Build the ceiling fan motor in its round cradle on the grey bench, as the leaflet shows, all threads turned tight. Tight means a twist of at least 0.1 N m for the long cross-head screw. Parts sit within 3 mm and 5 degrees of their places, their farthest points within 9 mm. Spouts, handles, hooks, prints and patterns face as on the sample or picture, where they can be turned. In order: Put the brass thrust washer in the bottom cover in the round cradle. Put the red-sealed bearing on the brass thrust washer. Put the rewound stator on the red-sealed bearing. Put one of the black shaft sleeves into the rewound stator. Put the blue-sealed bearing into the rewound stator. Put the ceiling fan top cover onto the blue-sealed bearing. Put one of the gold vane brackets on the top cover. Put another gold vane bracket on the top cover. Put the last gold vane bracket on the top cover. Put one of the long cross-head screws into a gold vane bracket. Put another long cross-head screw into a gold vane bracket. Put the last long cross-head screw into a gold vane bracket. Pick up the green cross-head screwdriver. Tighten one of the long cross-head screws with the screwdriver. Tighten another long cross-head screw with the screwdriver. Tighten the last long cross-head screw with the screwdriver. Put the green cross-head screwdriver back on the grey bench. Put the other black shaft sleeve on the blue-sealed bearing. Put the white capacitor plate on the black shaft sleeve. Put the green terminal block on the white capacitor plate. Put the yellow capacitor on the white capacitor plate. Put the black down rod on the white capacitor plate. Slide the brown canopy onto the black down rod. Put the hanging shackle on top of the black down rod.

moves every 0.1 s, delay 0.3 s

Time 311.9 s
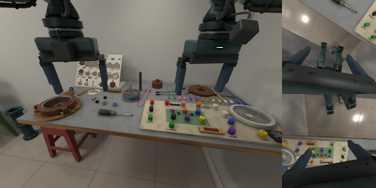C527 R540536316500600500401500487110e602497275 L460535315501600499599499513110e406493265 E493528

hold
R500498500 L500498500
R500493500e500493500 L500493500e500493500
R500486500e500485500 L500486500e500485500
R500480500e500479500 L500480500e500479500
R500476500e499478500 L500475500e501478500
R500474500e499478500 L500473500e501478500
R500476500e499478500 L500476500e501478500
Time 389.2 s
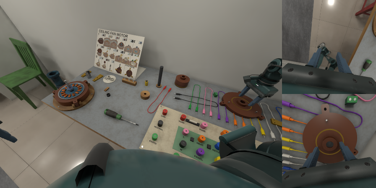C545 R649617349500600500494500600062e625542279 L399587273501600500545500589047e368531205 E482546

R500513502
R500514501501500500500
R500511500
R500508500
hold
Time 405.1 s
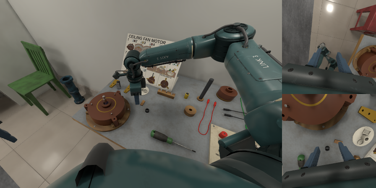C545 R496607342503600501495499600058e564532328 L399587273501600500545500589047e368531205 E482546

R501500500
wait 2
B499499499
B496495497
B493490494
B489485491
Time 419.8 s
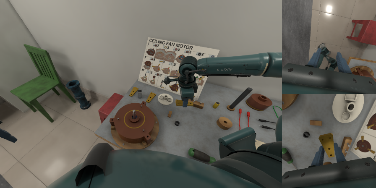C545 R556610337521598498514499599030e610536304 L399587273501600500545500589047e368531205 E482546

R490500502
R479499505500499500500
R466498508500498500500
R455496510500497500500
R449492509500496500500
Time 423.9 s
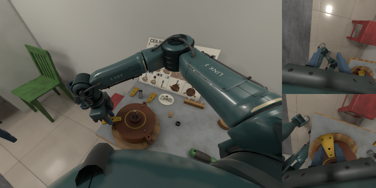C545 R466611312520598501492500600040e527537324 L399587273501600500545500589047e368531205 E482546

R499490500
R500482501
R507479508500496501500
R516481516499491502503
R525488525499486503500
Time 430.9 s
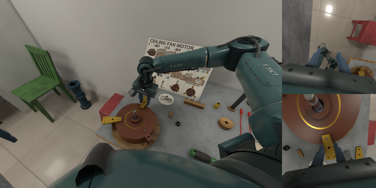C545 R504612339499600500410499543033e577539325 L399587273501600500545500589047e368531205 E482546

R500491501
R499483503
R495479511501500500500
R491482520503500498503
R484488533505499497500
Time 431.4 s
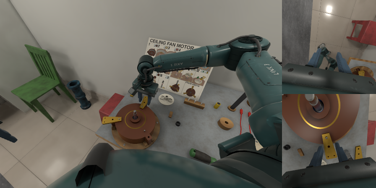C545 R504610339499600500410499543038e577538325 L399587273501600500545500589047e368531205 E482546

R479494543507499497500
R477500548508499497500e462498507
R478507548508499496500e460500505
R480517544507499497500e460508504
R483528538506499497500e464518502
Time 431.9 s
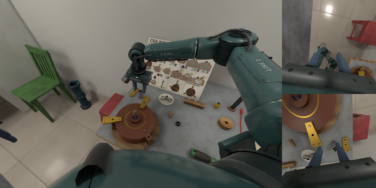C545 R496603355502600508409499542041e568535327 L399587273501600500545500589047e368531205 E482546

R488535526505499498500
R493537515504499499500
R497530507
R499519503
R500509501
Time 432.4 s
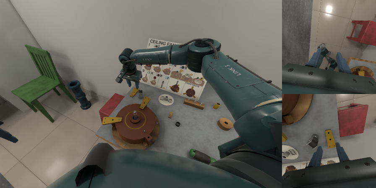C545 R488616373508598517409500541041e549541329 L399588273501600500545500589047e368531205 E482546

hold
hold
hold
R501507501
R502514502
R502515502
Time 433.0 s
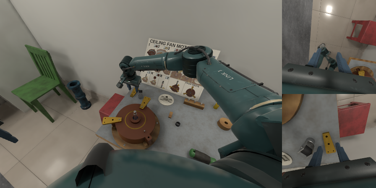C545 R487623374508598519408499540041e546546328 L399588273501600500545500589047e368532205 E482546

R501510502
R500506501
hold
hold
R500499500500500500460
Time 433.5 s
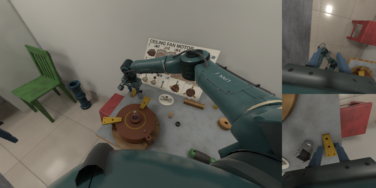C545 R488628375508598519409499540041e545549328 L399588273501600500545500589047e368532205 E482546

hold
hold
hold
hold
hold
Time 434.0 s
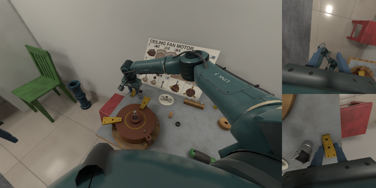C545 R488629375508598519409499540031e545550328 L399588273501600500545500589047e368532205 E482546

R500490499
R500479498500501500500
R500464492500506500500
R499456484500511500500
R499456477500516500500
R500464473499519500500
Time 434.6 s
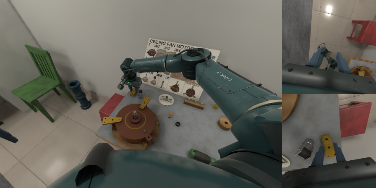C545 R488625375508598519409499541030e546547328 L399588273501600500545500589047e368532205 E482546

R500471472499520500500
R500477472500520500500
R501485472500520499500
R502490472499520500500
R502493472499520500500e502493499
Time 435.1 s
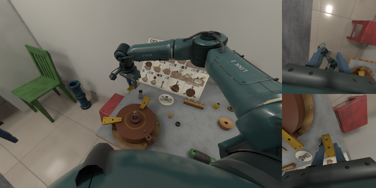C545 R487604363512598515424499565030e551536329 L399588273501600500545500589047e368532205 E482546

R502493472500520500500e501492499
R503493472500520500500e502493499
R504490472500520500500
R505489473499520500500
R505487473499520500500
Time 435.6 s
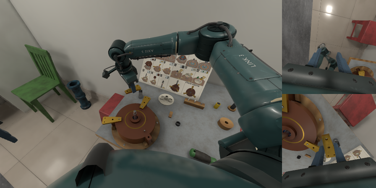C545 R488597347517598509455500589030e553530328 L399587273501600500545500589047e368531205 E482546

R505488473500520500500
R506489472500521499500
R507491473500521499500
R507492474500520500500
R508494474499520500500
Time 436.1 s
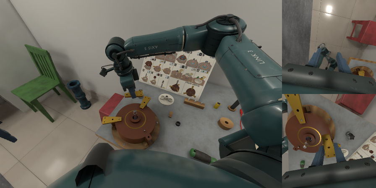C545 R491592334519598503486500599030e555527328 L399587273501600500545500589047e368531205 E482546

R508496473499520500500
R509497473500520500500
R510498474500520500500
R510500475500520500500e512496498
R510502475499520500500e510494497
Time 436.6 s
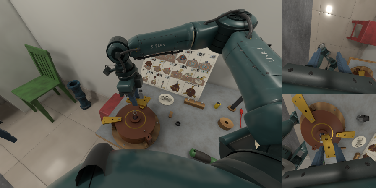C545 R495588320519598495523501597030e559525327 L399587273501600500545500589047e368531205 E482546

R511506474499520500500e511499498
R512510475500520500500e513504499
R513515475500520499500e512507500
R513520476500520499500e511507500
R512527477499518500500e509511500
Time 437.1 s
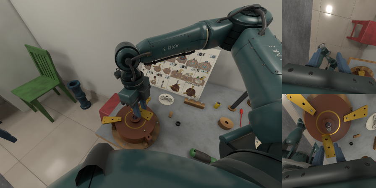C545 R500589306516598488556501583030e565523326 L399587273501600500545500589047e368531205 E482546

R510531481500516500500
R506527489500510500500
R503519496500504500500
R501510499
hold
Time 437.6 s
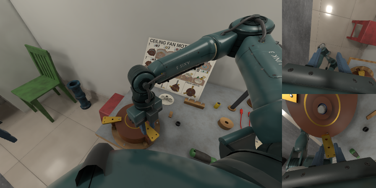C545 R507601294511598483581501559030e570528326 L399587273501600500545500589047e368531205 E482546

hold
hold
R500503500
R500507500
R500510500
R500510500
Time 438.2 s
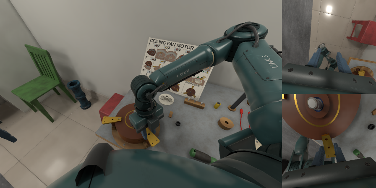C545 R507606293511598482583501556030e570531326 L399587273501600500545500589047e368531205 E482546

R500509500
R500508500
hold
hold
R500501500500500500510
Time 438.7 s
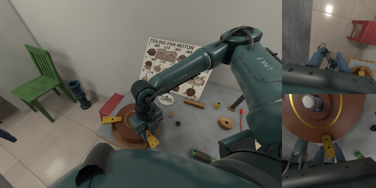C545 R507611293511598482583501556030e569534327 L399587273501600500545500589047e368531205 E482546

R500501500500500500508
hold
hold
R500499500
R500491501
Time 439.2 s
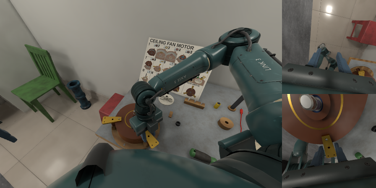C545 R507611293511598482583501556038e569534327 L399587273501600500545500589047e368531205 E482546

R500482503500499500500
R507479509501495501500
R516482516501490501483
R525490523502486501500
R530497528502483502500e536496486
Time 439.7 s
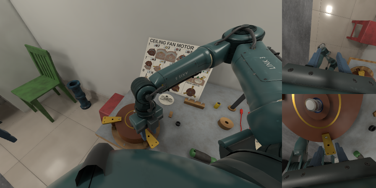C545 R508607294511598483582501557038e570532327 L399587273501600500545500589047e368531205 E482546

R533501530502481502500
R533503531502481502500
R532504530502481502500
R532504531502480502500
R532503530502480503500
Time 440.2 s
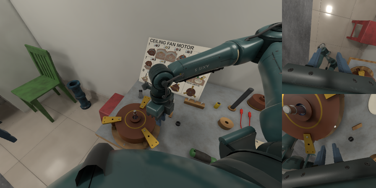C545 R522603307511599490563501578021e587529320 L399587273501600500545500589047e368531205 E482546

R532503530502481503500
R532503531501481503500
R531503530501480502500e521503480
R532503530501480502500e518502481
R531503530501480503500
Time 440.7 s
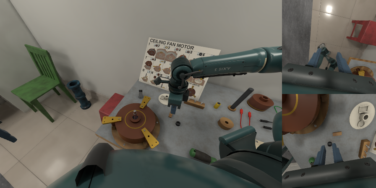C545 R539605324509600497532500595021e605533309 L399586273501600500545500589047e368531205 E482546

R532503530500481503500
R532503529500481503500
R531503529500480503500
R530504529500481503500
R527509526500483503500
